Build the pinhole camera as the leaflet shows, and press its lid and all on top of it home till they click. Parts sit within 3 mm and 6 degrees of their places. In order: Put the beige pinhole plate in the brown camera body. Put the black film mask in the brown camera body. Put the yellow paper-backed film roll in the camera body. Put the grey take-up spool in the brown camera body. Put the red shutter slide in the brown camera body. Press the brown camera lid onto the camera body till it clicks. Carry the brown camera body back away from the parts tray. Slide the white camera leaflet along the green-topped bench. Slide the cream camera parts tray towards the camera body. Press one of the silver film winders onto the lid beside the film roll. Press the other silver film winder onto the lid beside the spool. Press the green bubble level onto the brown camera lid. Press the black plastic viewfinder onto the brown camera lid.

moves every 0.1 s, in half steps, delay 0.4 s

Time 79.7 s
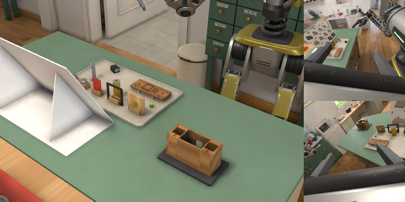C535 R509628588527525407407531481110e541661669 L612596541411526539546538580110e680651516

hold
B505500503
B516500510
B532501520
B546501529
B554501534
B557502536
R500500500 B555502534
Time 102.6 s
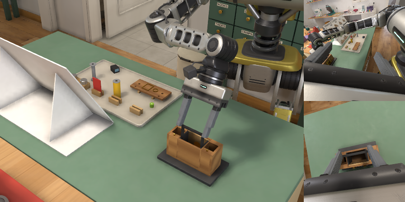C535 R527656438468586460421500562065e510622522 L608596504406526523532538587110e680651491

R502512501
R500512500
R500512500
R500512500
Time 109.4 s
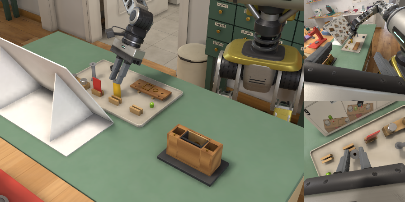C535 R472669518460586467436500577023e480605605 L608596504406526523532538587110e680651491

R534414454500490500500
R549432435500484500500
R561456421500480500500e483538400
R568480412500480500500
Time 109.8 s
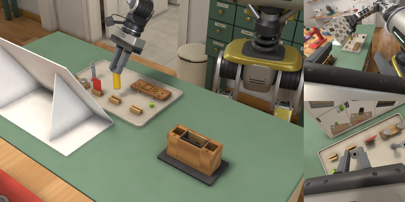C535 R473657517460586467436500577023e480603606 L608596504406526523532538587110e680651491

R570492408500478500500
R572500409500478500500
R572500409498478499500
R572500409498478499500
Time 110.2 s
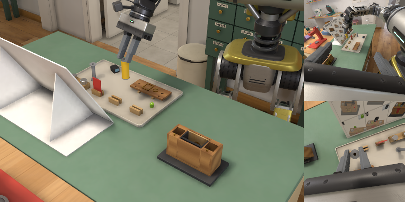C535 R482643505465586463428500569023e477610591 L608596504406526523532538587110e680651491

R572500409498478499500
R573500410499478502500
R573498410499478502500
R572498409498478499500
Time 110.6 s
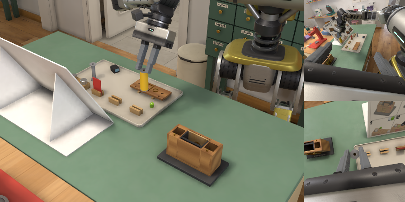C535 R498642485471586458418500557023e479617567 L608596504406526523531538587110e680651491

R572500409498478499500
R571502411498476499500
R570500413498478499500
R567504418498480499500
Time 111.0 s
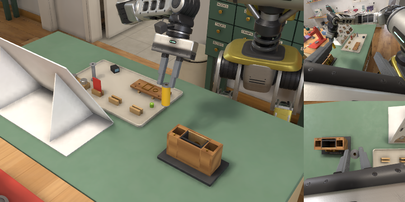C535 R513642466478586454410499543023e487620547 L608596504406526523531538587110e680651491

R561510424498480499500
R548524440498484499500
R533530456498490499500
R516522479
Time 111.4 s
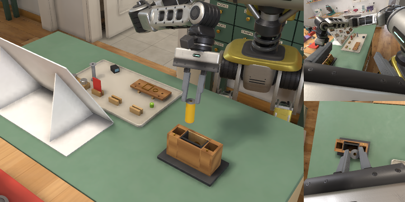C535 R529642447486586451404500528023e499619531 L608596504406526523531538587110e680651491

R504508493500498500500
hold
hold
hold
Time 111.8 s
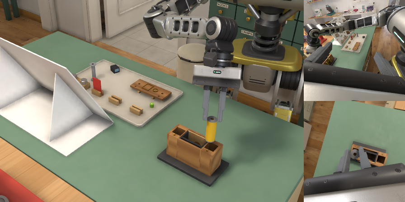C535 R540646434492586450401500516023e509619522 L608596504406526523531538587110e680651491

R498504499
R498508499
R498510499
R500510500
R500508500
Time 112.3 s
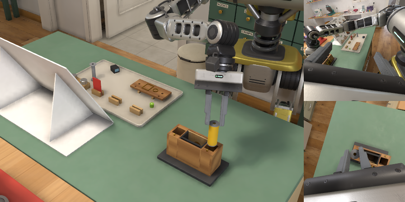C535 R540647433492586449401500515023e510619521 L608596504406526523532538587110e680651491

R500508500
R500508500
R500510500
R500508500
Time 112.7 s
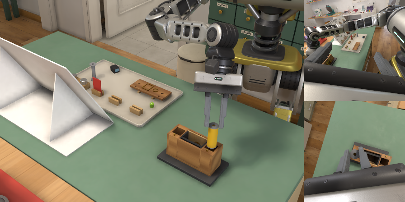C535 R540649433492586449401500516023e510620521 L608596504406526523532538587110e680651491

R500508500
R500510500
R500512500
R500512500
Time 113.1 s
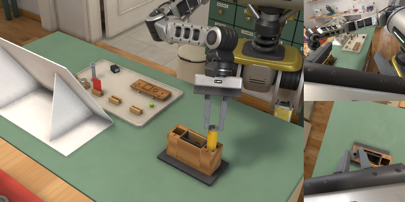C535 R540651433492586450401500516023e510621522 L608596504406526523532538587110e680651491

R500512500
R499512502
R499510502
R500510500
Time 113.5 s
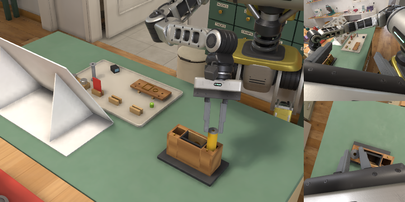C535 R540653433492586449401500516023e510622522 L608596504406526523532538587110e680651491

R501510498
R500512500
R500512500
R500512500
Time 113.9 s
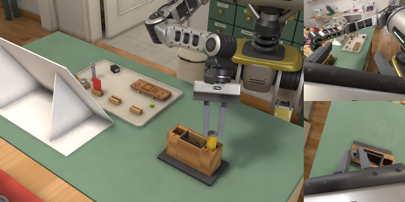C535 R540655433492586450401500516023e510623522 L608596504406526523532538587110e680651491

R500512500
R500512500
R500510500
R500510500
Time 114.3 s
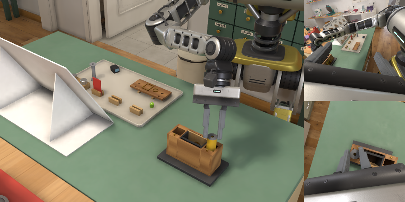C535 R540657433492586449401500516023e510624523 L608596504406526523532538587110e680651491

R500510500
R500512500
R500512500
R500512500
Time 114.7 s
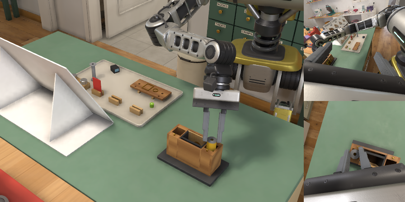C535 R540660433492586450401500516023e510625523 L608596504406526523532538587110e680651491

R500510500
R500506500
hold
hold
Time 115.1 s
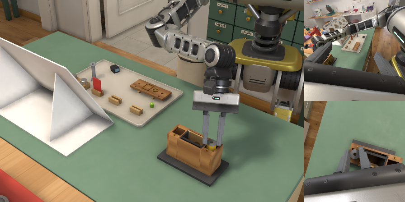C535 R540662433492586449401500516023e510626523 L608596504406526523532538587110e680651491

R500500500499500502512
hold
R500500500500500500500
hold
